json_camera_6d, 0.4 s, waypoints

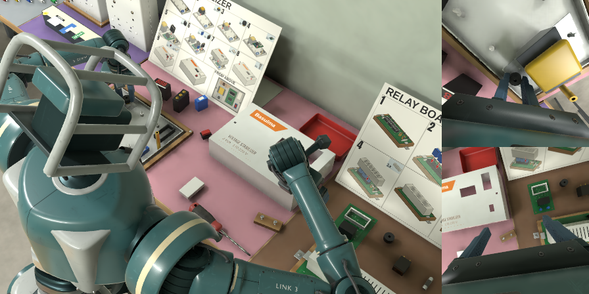R 192 90 1294, 28 35 89, 75 50 -44, 110. L -288 -153 1691, 2 65 76, -99 -7 8, 25. Base. Camera 1214, 0 -65 -76
{"right": {"position": [0.192, 0.090, 1.294], "rotation": [0.602, -0.789, 0.123, 0.747, 0.502, -0.436], "gripper": 0.110}, "left": {"position": [-0.288, -0.153, 1.691], "rotation": [-0.101, 0.761, -0.641, -0.995, -0.067, 0.077], "gripper": 0.025}, "base": [0.000, 0.000, 0.000]}

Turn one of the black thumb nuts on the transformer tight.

{"right": {"position": [0.192, 0.090, 1.295], "rotation": [0.600, -0.790, 0.122, 0.748, 0.501, -0.435], "gripper": 0.110}, "left": {"position": [-0.288, -0.152, 1.692], "rotation": [-0.100, 0.761, -0.641, -0.995, -0.067, 0.075], "gripper": 0.040}, "base": [0.000, 0.000, 0.000]}
